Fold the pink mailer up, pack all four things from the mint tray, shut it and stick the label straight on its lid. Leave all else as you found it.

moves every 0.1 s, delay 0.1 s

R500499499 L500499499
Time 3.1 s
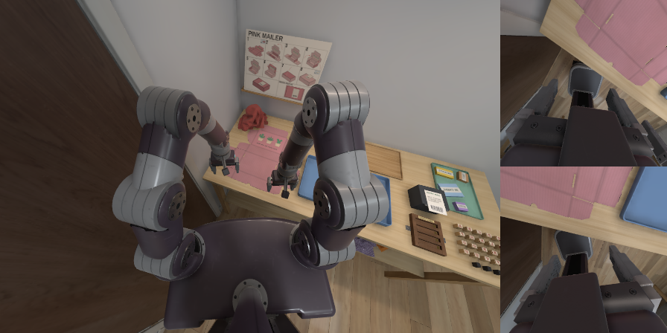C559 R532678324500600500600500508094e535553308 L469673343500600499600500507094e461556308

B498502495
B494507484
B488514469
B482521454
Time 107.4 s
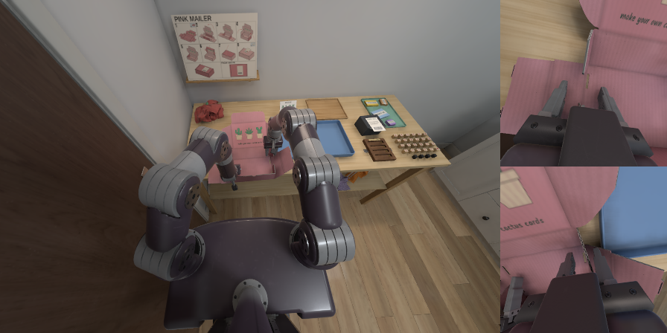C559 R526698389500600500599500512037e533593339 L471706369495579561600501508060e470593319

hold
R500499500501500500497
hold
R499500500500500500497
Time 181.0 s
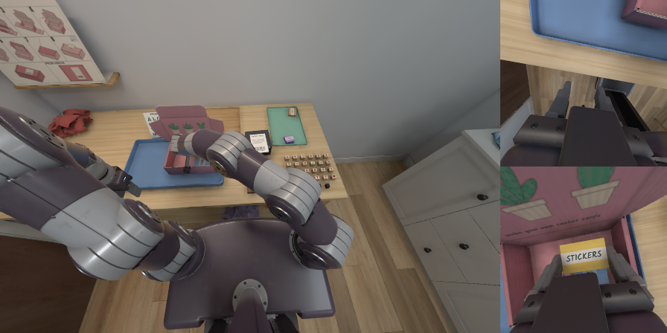C559 R438669368498585552600499505084e487585303 L389647304499600501600501507047e429541273

hold
hold
hold
R501500500501500500509
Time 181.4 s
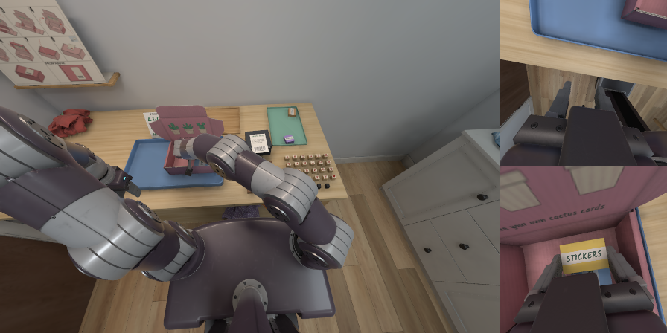C559 R437672368497585553600500505084e486585304 L389647304499600501600501507047e429541273

R501497499500500500500
R502477495497500500500
R506456492495499500488
R521453490494499500500
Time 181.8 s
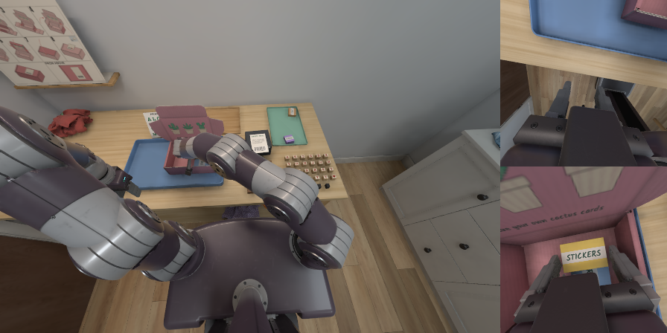C559 R438666367497586551600500506092e489578302 L389647304499600501600501507047e429541273

R540463489494500500483
R555478491495500500500
R564490494496501499492
R567495501496501499500
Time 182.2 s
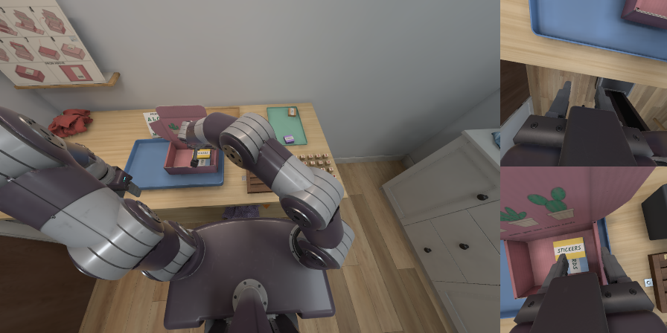C559 R456653364496589545600501507056e503562300 L389647304499600501600501507047e429541273

R566495509496501499500
R565494517497502499500
R564494524497503499500
R562493529498503499500
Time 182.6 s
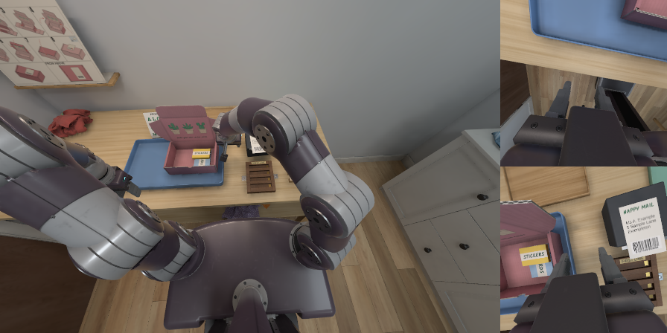C559 R483651369497591540600501505056e518555302 L389647304499600501600501507047e428541273

R561495531499503499500
R559497534500503499500
R557499538501503499500
R554502542503504499500
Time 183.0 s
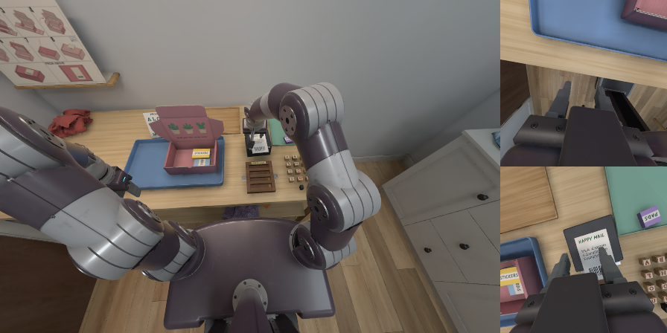C559 R508649383499592539600500501056e528555310 L389647304499600501600501507047e428541273

R552504544505504500500
R550505545506503499500
R550506546506503499500
R549508547506503499500
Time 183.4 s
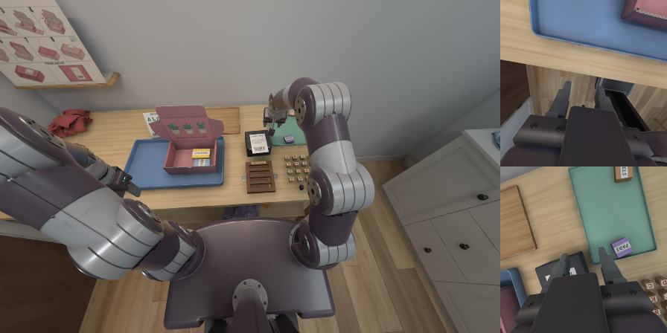C559 R528652403501590544600500497056e537563321 L389647304499600501600501507047e428541273

R547510548507503499500
R544513549509503499500
R541517550511504499500
R537523549513503498500
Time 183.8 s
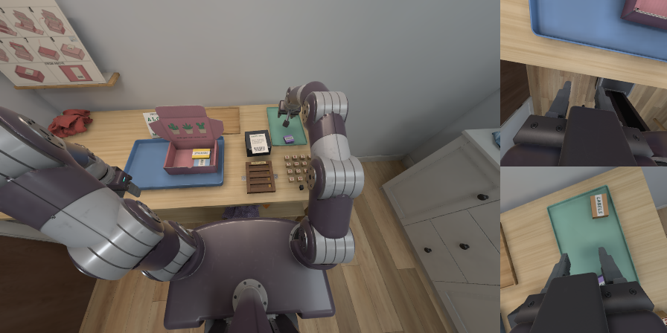C559 R547657424504585552600500492056e545579333 L389647304499600501600501507047e428541273

R531526547514503498500
R522525538514502498500
R514521526512501498500
R507511513508500499500
